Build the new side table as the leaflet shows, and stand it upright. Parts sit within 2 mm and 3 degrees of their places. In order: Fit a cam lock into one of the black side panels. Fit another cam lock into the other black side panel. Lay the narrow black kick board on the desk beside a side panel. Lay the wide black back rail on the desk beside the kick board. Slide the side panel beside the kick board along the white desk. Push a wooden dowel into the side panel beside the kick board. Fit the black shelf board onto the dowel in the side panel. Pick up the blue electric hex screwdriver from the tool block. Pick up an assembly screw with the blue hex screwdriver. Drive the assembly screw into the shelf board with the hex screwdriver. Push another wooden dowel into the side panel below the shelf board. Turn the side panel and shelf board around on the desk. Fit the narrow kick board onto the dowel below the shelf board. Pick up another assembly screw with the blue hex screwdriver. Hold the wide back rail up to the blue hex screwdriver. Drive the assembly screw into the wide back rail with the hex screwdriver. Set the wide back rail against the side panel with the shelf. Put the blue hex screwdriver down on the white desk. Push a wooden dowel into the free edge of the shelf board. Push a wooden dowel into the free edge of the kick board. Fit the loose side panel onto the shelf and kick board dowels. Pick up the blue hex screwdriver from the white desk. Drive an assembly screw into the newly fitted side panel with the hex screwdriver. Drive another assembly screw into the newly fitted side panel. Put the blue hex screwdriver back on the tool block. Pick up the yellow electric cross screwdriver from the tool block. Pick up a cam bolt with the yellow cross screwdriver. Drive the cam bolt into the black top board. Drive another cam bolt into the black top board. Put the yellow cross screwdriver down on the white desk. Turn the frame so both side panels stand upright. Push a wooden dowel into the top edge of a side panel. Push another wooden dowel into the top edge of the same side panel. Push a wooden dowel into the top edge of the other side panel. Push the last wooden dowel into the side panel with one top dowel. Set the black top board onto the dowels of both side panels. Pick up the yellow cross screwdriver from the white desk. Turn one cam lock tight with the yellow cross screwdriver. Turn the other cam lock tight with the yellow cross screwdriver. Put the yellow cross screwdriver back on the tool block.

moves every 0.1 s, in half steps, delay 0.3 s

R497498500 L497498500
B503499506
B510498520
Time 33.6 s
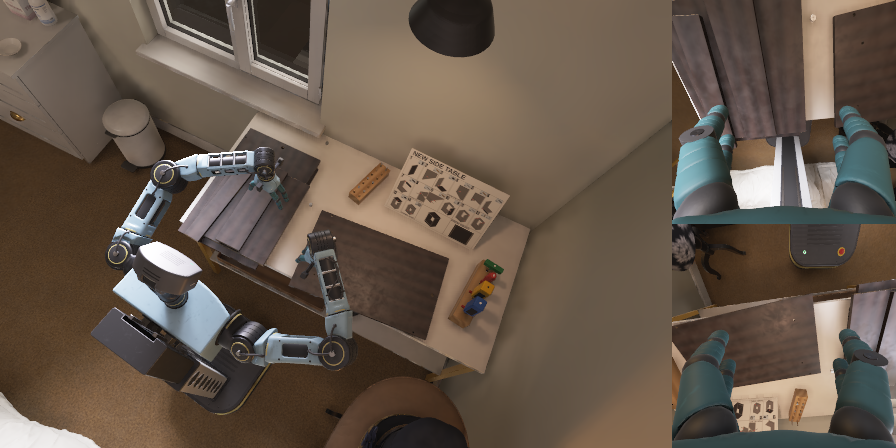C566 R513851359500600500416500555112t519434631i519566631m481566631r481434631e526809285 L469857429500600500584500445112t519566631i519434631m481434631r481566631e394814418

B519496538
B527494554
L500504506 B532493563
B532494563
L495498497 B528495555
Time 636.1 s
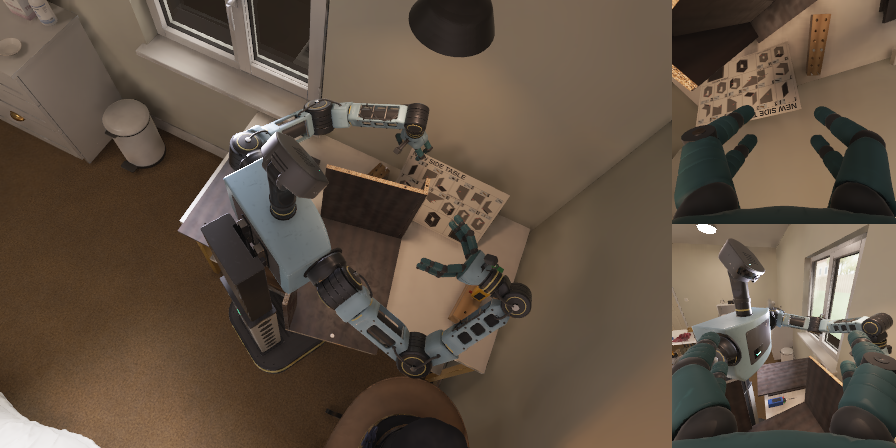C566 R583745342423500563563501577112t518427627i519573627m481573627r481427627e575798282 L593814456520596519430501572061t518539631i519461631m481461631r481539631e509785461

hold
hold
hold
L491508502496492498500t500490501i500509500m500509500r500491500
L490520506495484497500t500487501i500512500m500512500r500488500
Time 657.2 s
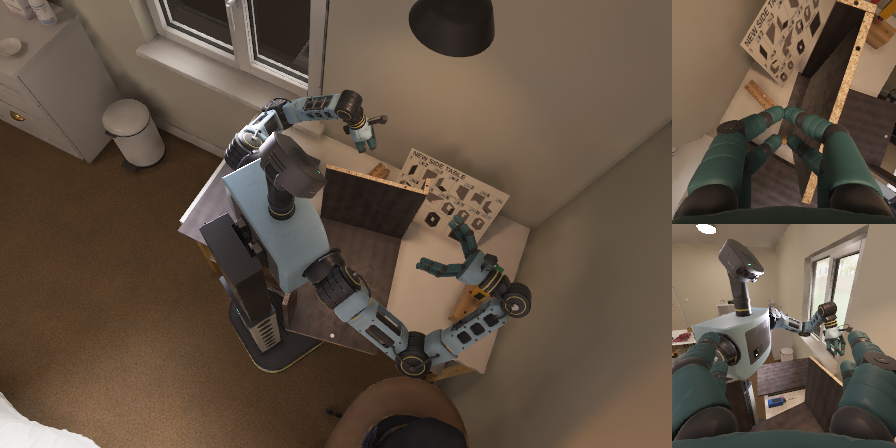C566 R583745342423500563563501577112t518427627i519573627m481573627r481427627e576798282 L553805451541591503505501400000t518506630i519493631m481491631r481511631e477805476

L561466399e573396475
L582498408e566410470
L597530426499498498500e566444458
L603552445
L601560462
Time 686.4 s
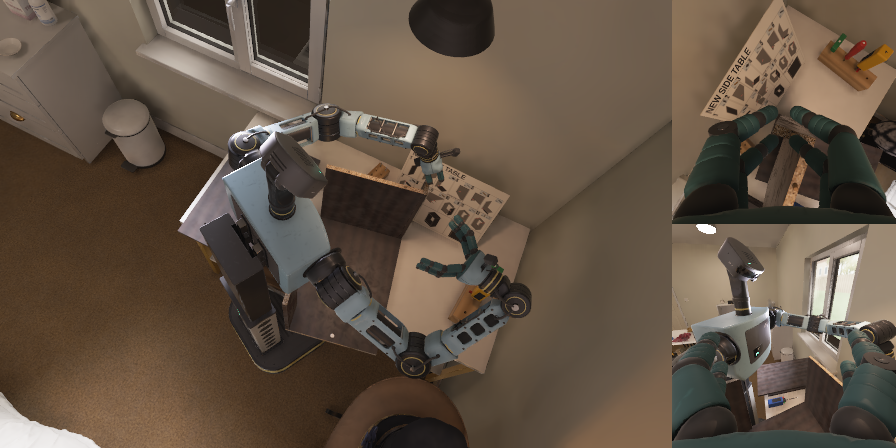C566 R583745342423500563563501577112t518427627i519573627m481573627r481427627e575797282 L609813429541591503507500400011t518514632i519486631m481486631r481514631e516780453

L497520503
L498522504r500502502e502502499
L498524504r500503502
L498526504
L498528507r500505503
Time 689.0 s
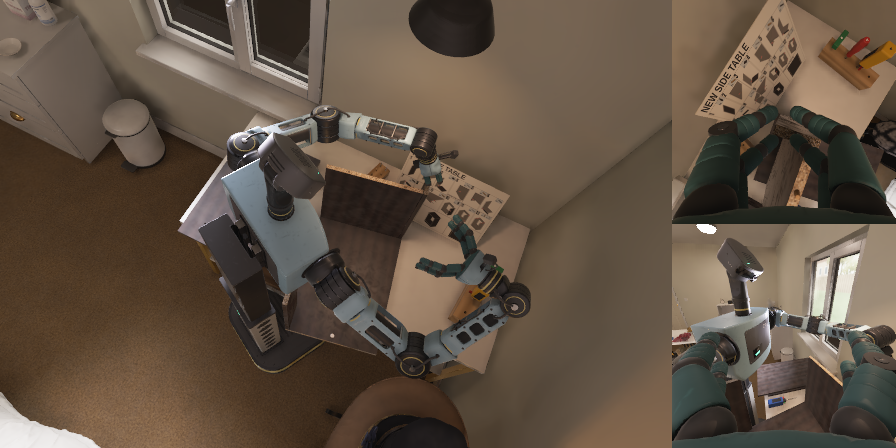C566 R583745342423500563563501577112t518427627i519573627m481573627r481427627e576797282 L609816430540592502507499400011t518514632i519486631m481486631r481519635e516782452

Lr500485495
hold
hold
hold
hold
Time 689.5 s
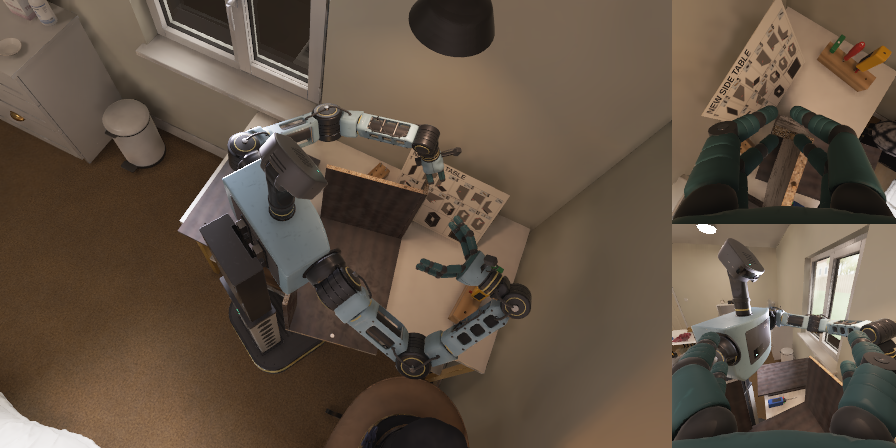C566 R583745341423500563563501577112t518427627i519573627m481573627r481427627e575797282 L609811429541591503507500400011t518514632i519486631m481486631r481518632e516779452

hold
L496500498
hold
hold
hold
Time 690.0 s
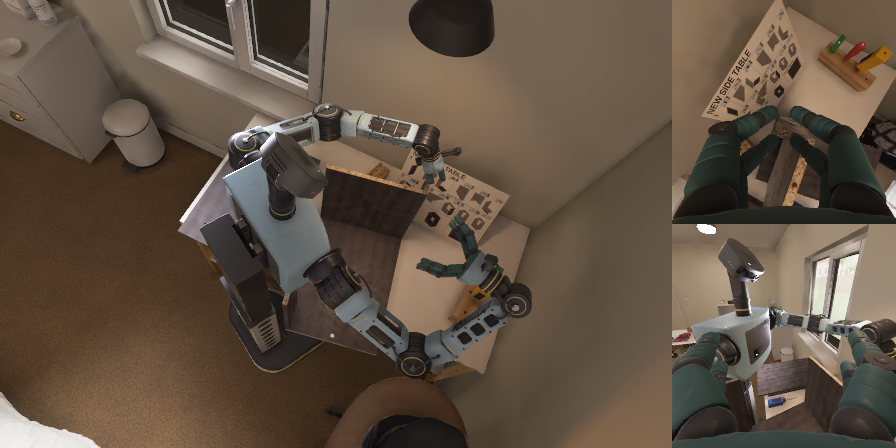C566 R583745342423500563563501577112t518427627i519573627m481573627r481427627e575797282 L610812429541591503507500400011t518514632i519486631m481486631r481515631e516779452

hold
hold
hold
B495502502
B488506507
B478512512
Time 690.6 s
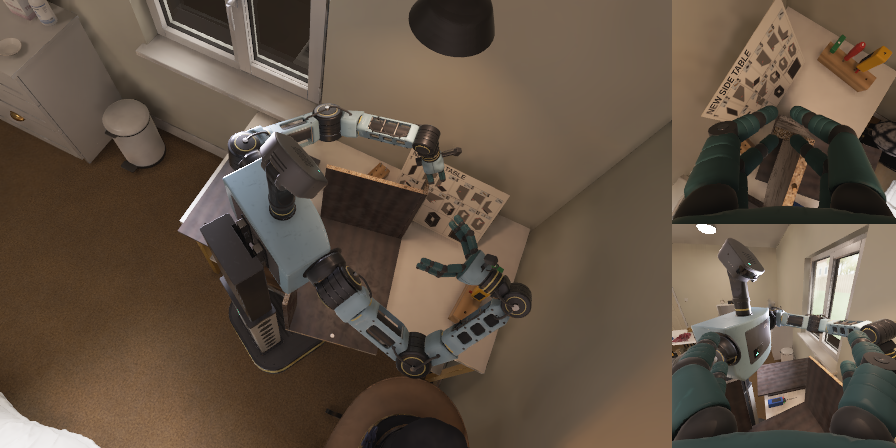C566 R583745342423500563563501577112t518427627i519573627m481573627r481427627e575797282 L610812429541591503507500400011t518514632i519486631m481486631r481515631e516779452

B469516517
B460520521
B453523525
L493498498 B447527529
B441529532
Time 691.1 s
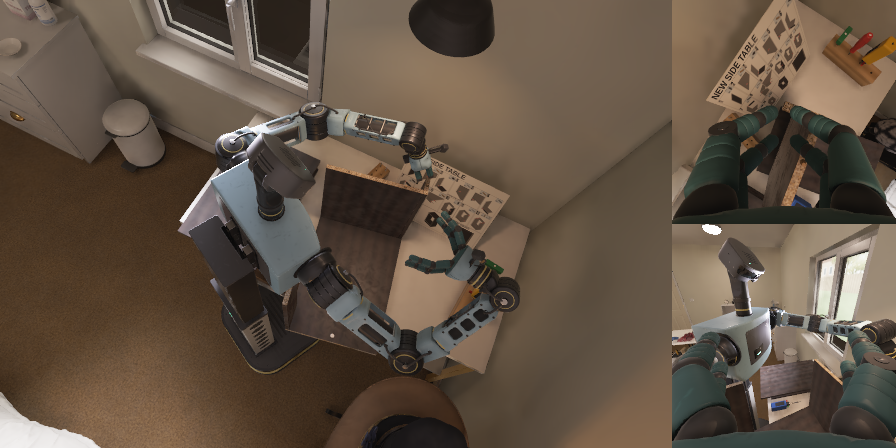C566 R573745344420500560560501580112t518427627i519573627m481573627r481427627e569797284 L597812433541591505510500401011t518514632i519486631m481486631r481515631e504779453

B438530533
B436531534
B435532535
B435531535
B437530534
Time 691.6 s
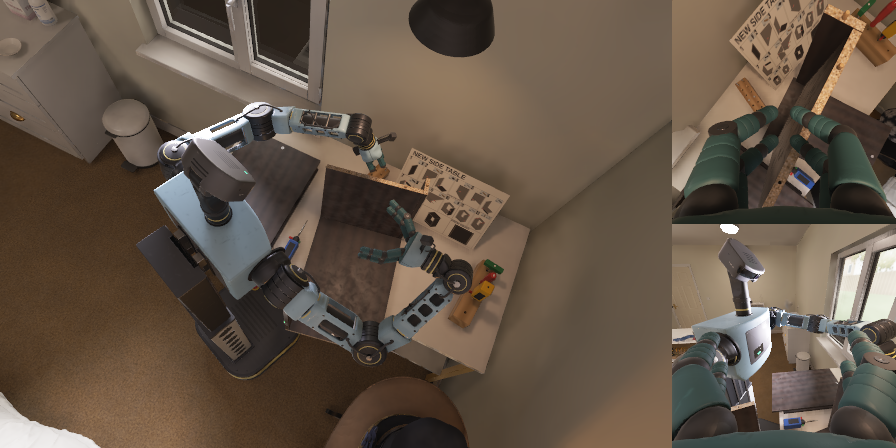C566 R542745350414500552552501586112t518427627i519573627m481573627r481427627e546797289 L556812440540591509521500402011t518514632i519486631m481486631r481515631e464779449

B441529532
B446527529
B452524525
B459520522
B467516518
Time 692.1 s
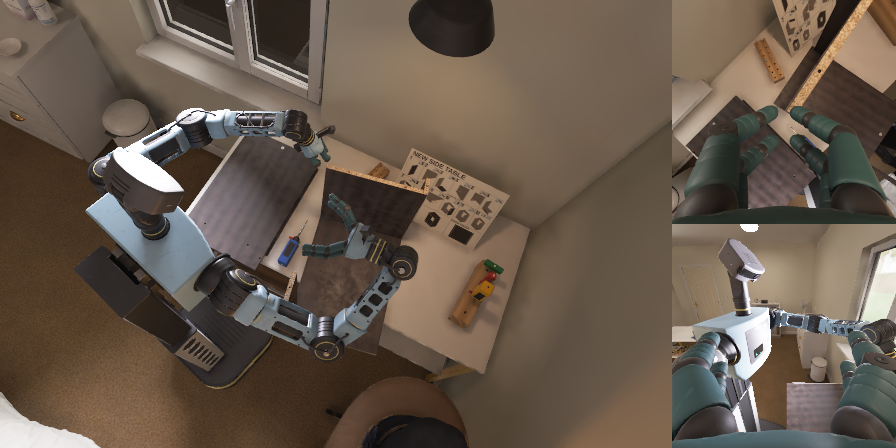C566 R507745351409500541541501591112t518427627i519573627m481573627r481427627e518797291 L510812442539591514533500405011t518514632i519486631m481486631r481515631e419779441

B476512513
B486507508
hold
hold
hold
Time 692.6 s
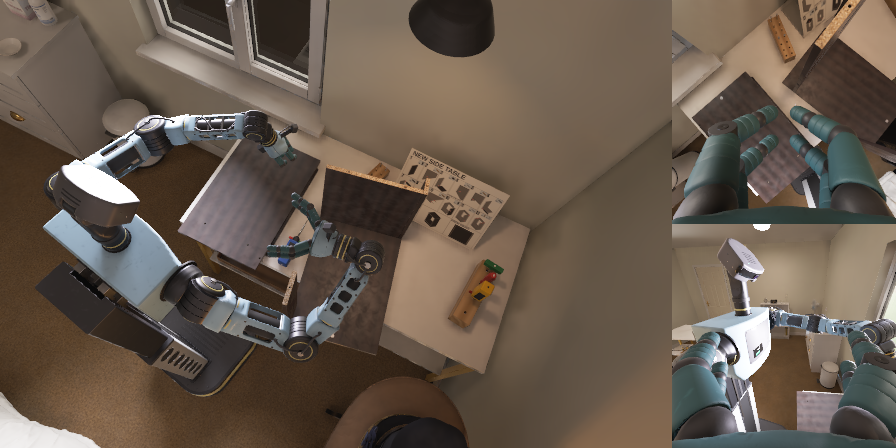C566 R488745350406500535535501594112t518427627i519573627m481573627r481427627e502797291 L485811441538591516539500408011t518514632i519486631m481486631r481515631e391779433

hold
hold
hold
hold
hold
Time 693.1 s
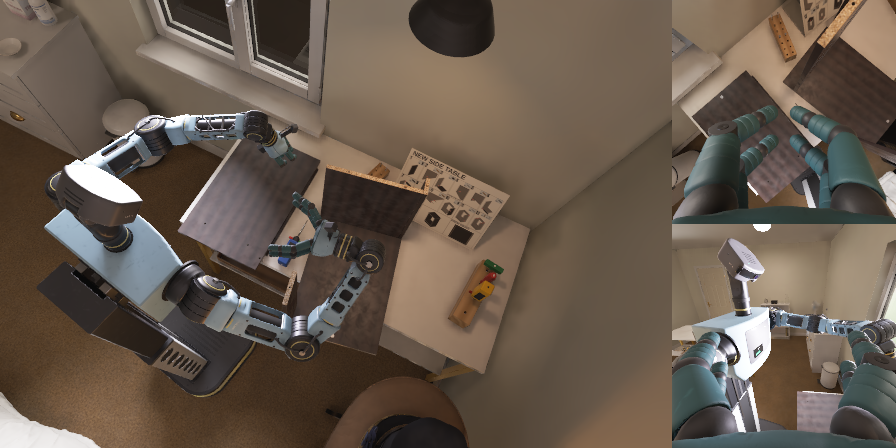C566 R489746351406500535535501594112t518427627i519573627m481573627r481427627e501797291 L486812442538591516539500408011t518514632i519486631m481486631r481515631e389779432

hold
hold
hold
hold
hold
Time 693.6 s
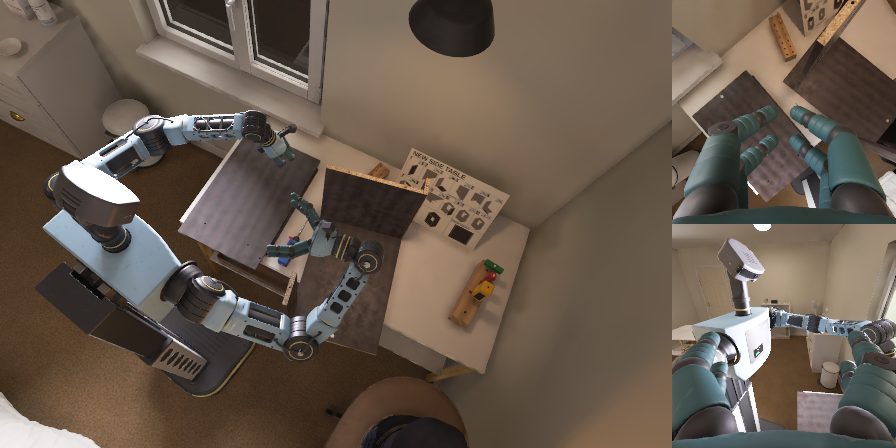C566 R489745350406500535535501594112t518427627i519573627m481573627r481427627e501797291 L485812441538591516539500408011t518514632i519486631m481486631r481515631e389779432

Rt500502501i500499501m500499501r500501501
Rt500504502i500496502m500497502r500504502
Rt500506504i500494504m500494504r500506504
Rt500505503i500494503r500506503
Rm500496502
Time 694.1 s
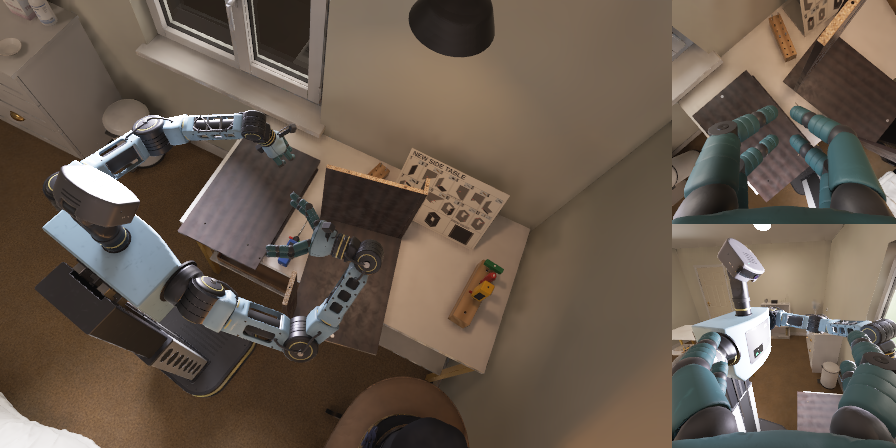C566 R488745350406500535535501594112t518428627i519573627m481572627r481427627e501797291 L485812441538591516539500408011t518514632i519486631m481486631r481515631e389779432

Ri500498501
hold
hold
L483486486496504495500t500504500i500496500m500496500r500504500
L467470470491508492500
L446450451484512487500i500496500m500496500
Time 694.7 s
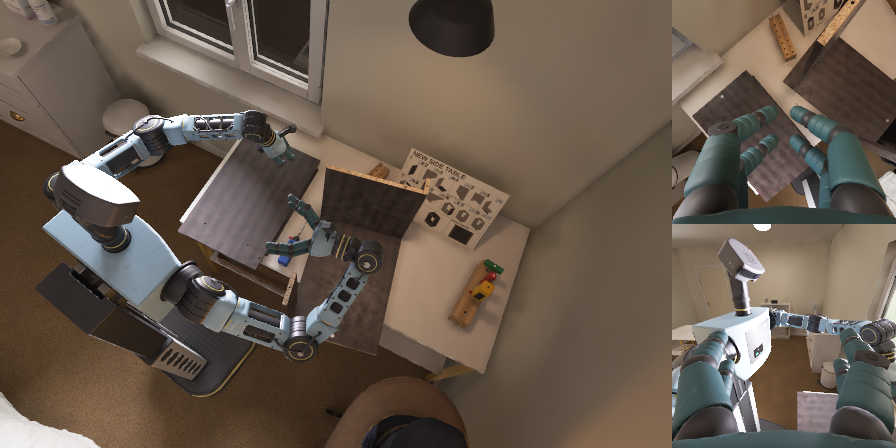C566 R488745350406500535535501594112t518433631i519566631m481566631r481434631e501797291 L485812441538591516539500408011t518514632i519486631m481486631r481515631e389779432

L429436440482516484500
L415428430479520478500
L409426425478524477500
L403428425477526472500e416526537
L400430427478528471500
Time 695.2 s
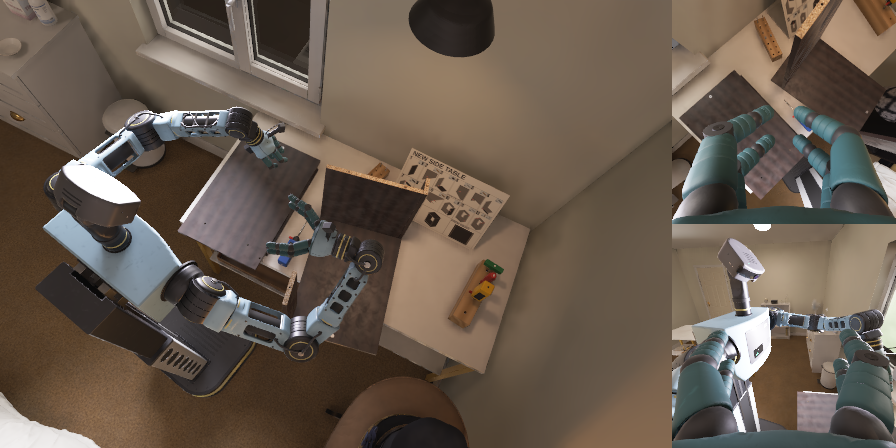C566 R488745350406500535535501594112t518433631i519566631m481566631r481434631e501797291 L477804433545589507532490406020t518518632i519482631m481482631r481518631e382782438

L395438431480530467500
L392444437483530467500
L390456443487532466500
L391466451493532464500
L393480459499532464500
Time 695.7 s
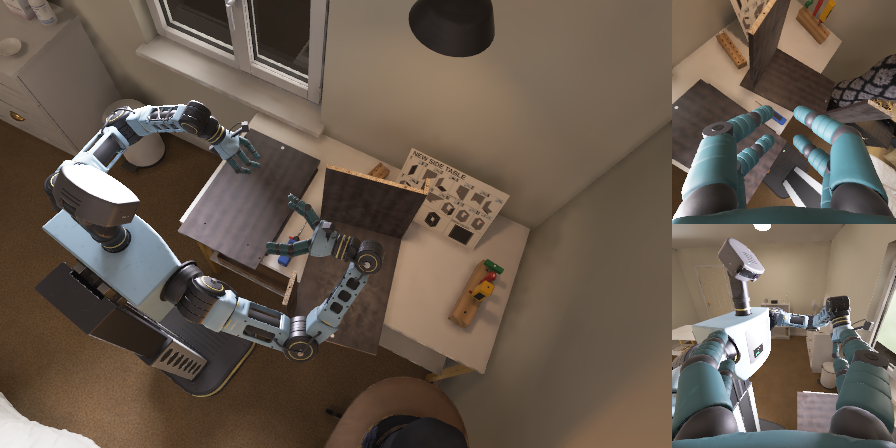C566 R488745350406500535535501594112t518433631i519566631m481566631r481434631e501797291 L458790418563577485511473404020t518518632i519481631m481481631r481519631e364788445

L395494468506532466500
L400508477513532468500
L405520486518534469500
L411534494522534471500
L419544500526534475500
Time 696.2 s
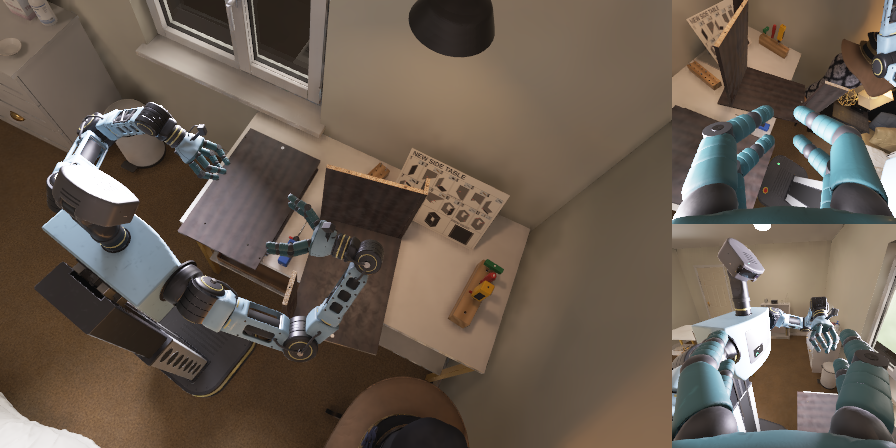C566 R488745350406500535535501594112t518433631i519566631m481566631r481434631e501797291 L437784409575559470483472405020t518518632i519481631m481481631r481519631e341797446

L426554508530532480500
L432562512533532483500
L439570517534532485500
L441574520535532486500
L447578524538530489500
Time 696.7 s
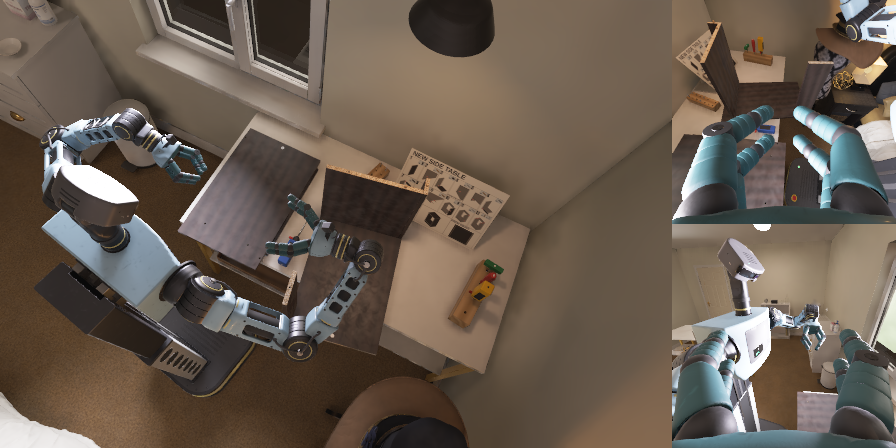C566 R488745350406500535535501594112t518433631i519566631m481566631r481434631e501797291 L420792409577551462459494409020t518518632i519481631m481481631r481519631e314802436

L449582527538530492500
L453588529539530493500
L456590529539530496500
L459594532539530496500
L462596532538532499500
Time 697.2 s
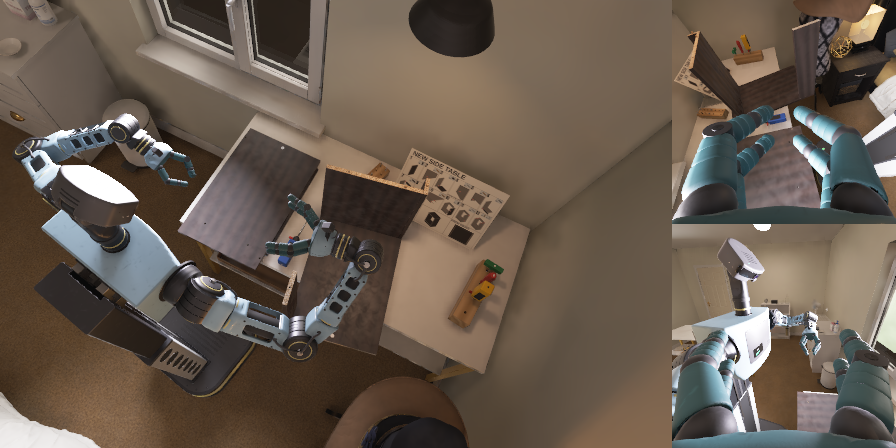C566 R488745350406500535535501594112t518433631i519566631m481566631r481434631e501797291 L410807413573554459441520422020t518518632i519481631m481481631r481519631e299802424

L464598535538532499500
L467600535540532501500
L468604537538530502500
L470606536539530503500
L471610537538530505500
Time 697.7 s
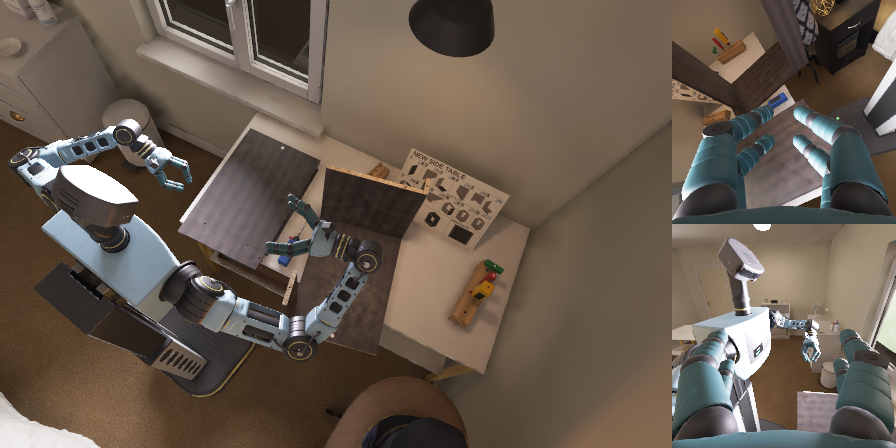C566 R488745350406500535535501594112t518433631i519566631m481566631r481434631e501797291 L402827420566563459427540445020t518518632i519481631m481481631r481519631e295806417

L474612537538532505500
L475614539536532506500
L478614539536532506500
L479618541538532508500
L479620541536532509500
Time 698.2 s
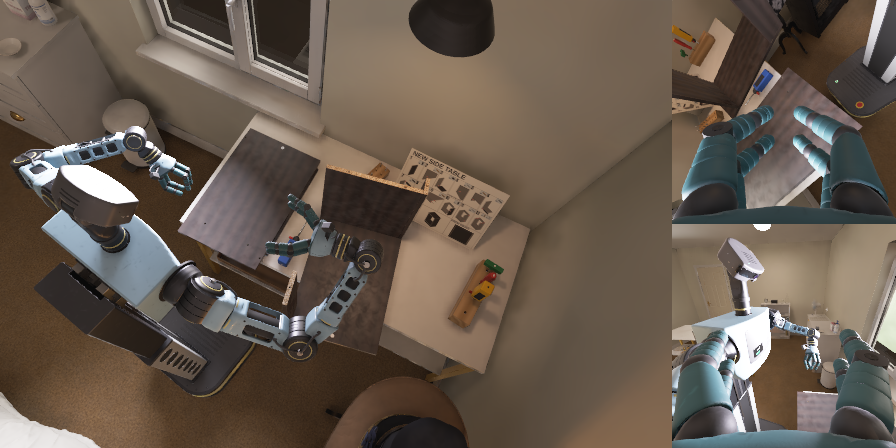C566 R488745350406500535535501594112t518433631i519566631m481566631r481434631e501797291 L397849428556574463417550474020t518518632i519481631m481481631r481519631e296808416

L481624542536532509500
L482626544535532510500
L485628544535532510500
L486628543533532511500
L488622542533530511500
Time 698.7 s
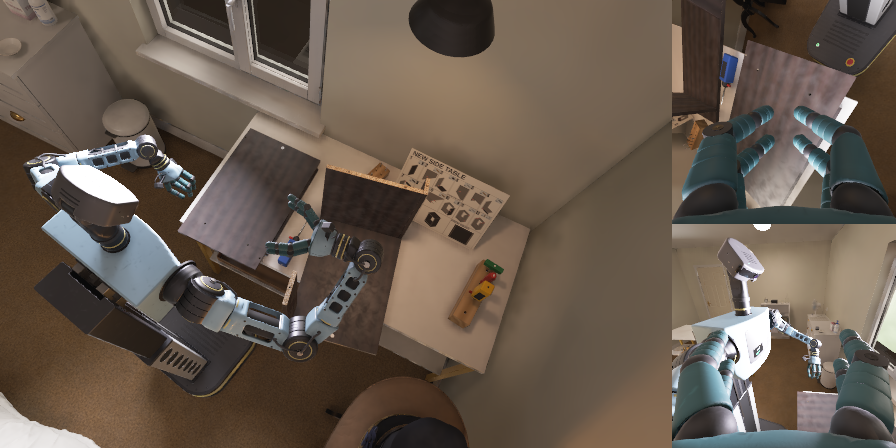C566 R488745350406500535535501594112t518433631i519566631m481566631r481434631e501797291 L392875437545585471413548507020t518518632i519481631m481481631r481519631e301814417

L488612536529528510500
L492594528522520508500
L494578518515514506500
L498564510
L498554504
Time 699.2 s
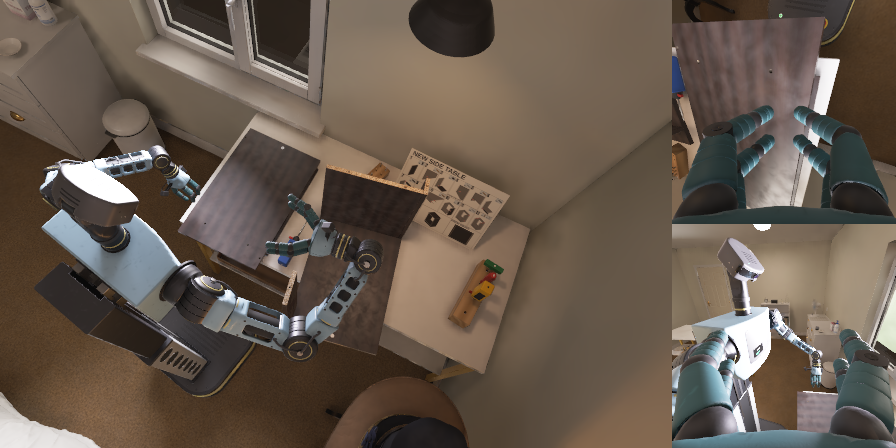C566 R488745350406500535535501594112t518433631i519566631m481566631r481434631e501797291 L390900446533592481415538536020t518518632i519481631m481481631r481519631e310822417

L497536500
hold
hold
hold
hold
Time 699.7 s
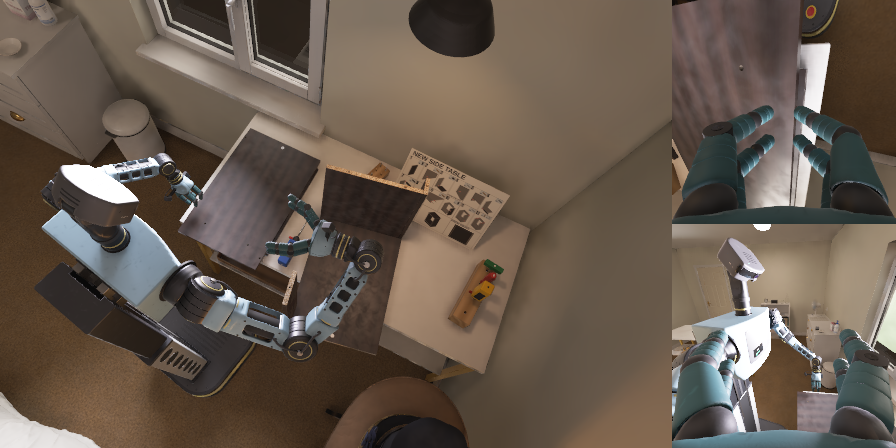C566 R488745350406500535535501594112t518433631i519566631m481566631r481434631e501797291 L389912448531594484416535541020t518518632i519481631m481481631r481519631e317827416

hold
hold
L500500500
L501498502
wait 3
L497500500
R497500503498500501500
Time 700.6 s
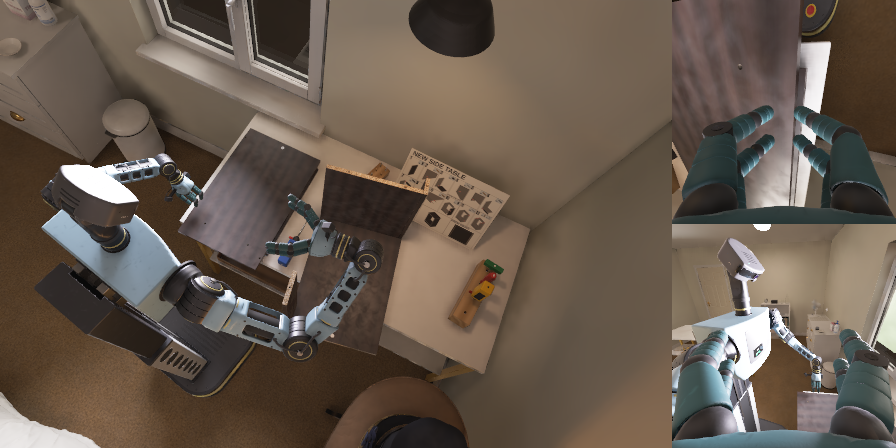C566 R488745350406500535535501594112t518433631i519566631m481566631r481434631e501797291 L390912448531594484416534541020t518518632i519481631m481481631r481519631e317827416

R496504511494498502500e503502513
R496508527488496505500e506502523
R495512544480492507500e510504544
R489516564471488506500e515500561
R477518585461486504500e516494575
R461520603453484500500
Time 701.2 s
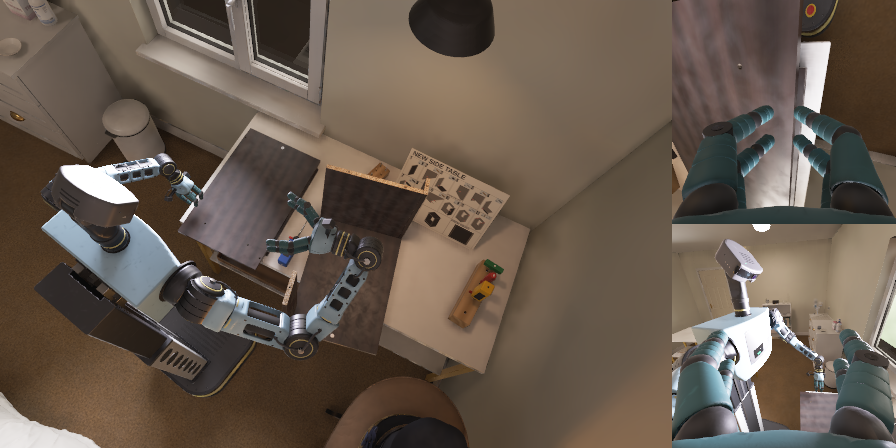C566 R488746353406500533533505594112t518433631i519566631m481566631r481434631e501798293 L389913448531594485415534541020t518518632i519481631m481481631r481519631e317827416

R443520618442482494500
R423520630435482484500e514454613
R404522635427484472500e508436619
R387528633421490459500e502412618
R380534627418498443500e492394611
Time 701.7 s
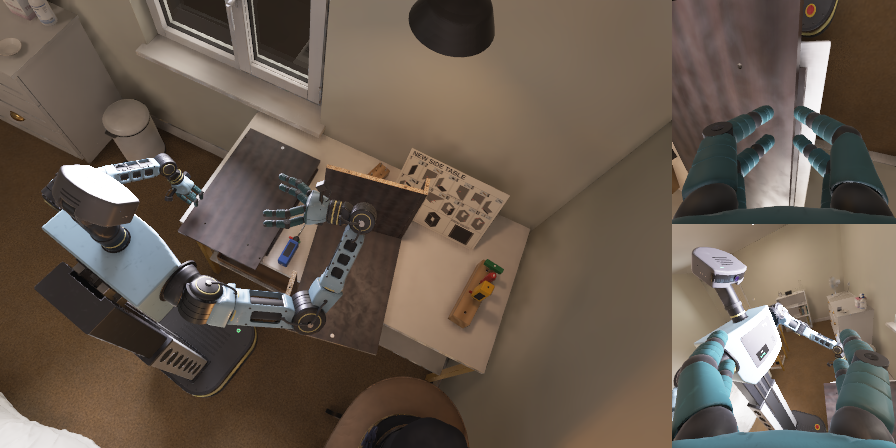C566 R482750372402508520522535591112t518433631i519566631m481566631r481434631e504796308 L390913448530594485415534541020t518518632i519481631m481481631r481519631e317827416

R382542615420508429500e481378605 Le503502500
R399550600423520418500e470366588
R424552584433534410500e459360573
R455552571442544405500e450360555
R488544557453552404500e443366540
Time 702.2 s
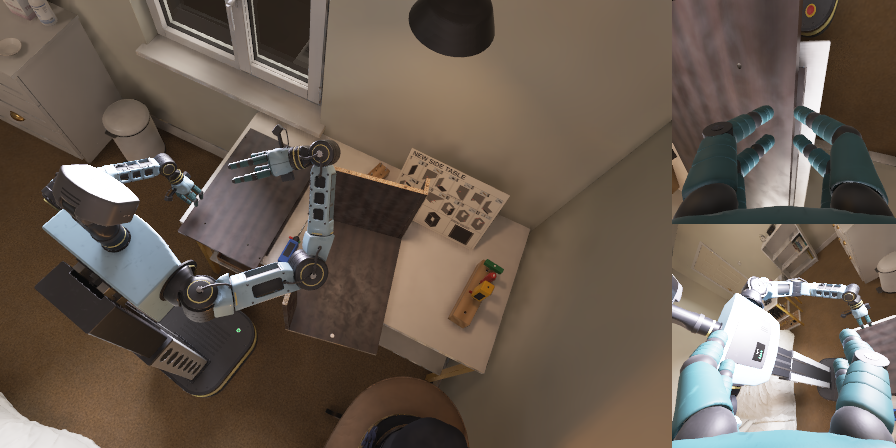C566 R460758398411546499535570562112t518434631i519566631m481566631r481434631e504779333 L389913448531594484416534541020t518518632i519481631m481481631r481519631e317827416

R516530544464556407500e439376527
R535516533476556416500e442392515 L500498497
R548502523485552426500e445410507
R548494514491544440500e453428500
R542488507496534454500e463446500
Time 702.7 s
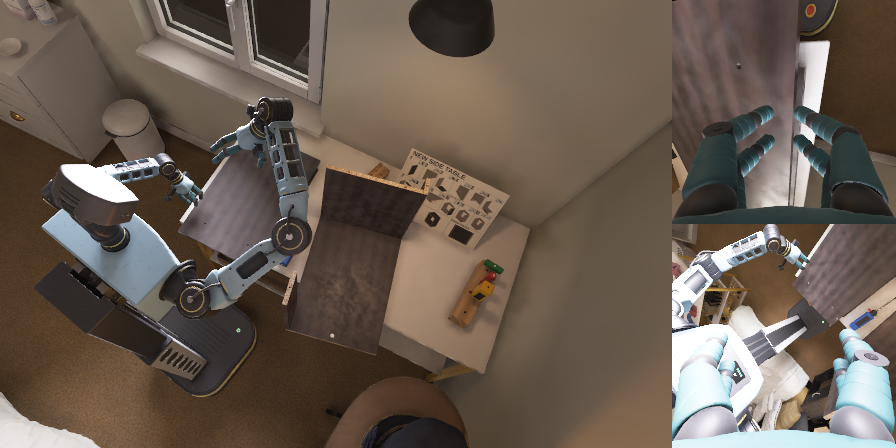C566 R455769412455589493587546518112t518434631i519566631m481566631r481434631e494751345 L389913448531594484416534541020t518518632i519481631m481481631r481519631e317827416

R527490501498522470500
R514494498
hold
hold
R500498497502500499500
